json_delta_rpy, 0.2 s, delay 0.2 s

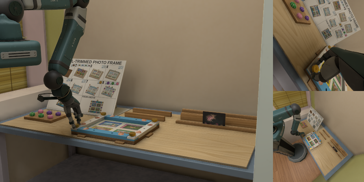R 340 91 855, 10 -20 -97, 82 57 -3, 19, tips 15 23 125, 15 69 125, 6 44 74. Base. Camera -268 -1136 1259, 60 78 -19, 79 -61 -1

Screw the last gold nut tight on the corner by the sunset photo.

{"arm": {"position": {"x": -0.5, "y": 0.7, "z": 0.0}, "rotation": {"roll": -3.6, "pitch": -3.8, "yaw": 5.2}, "grip": 0.20}}
